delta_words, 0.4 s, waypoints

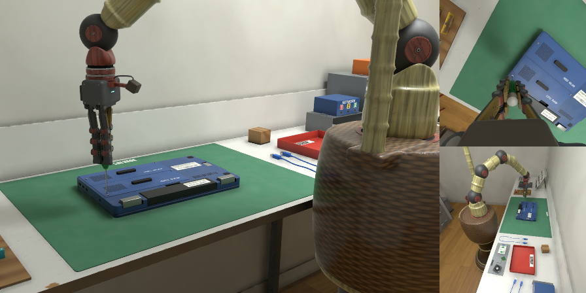R -262 315 1032, 1 100 0, 23 0 97, 13. Base. Camera 448, 1 27 96, 100 -2 0

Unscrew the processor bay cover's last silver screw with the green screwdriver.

R right 2 down 5 cw 1 close 13 B500500500
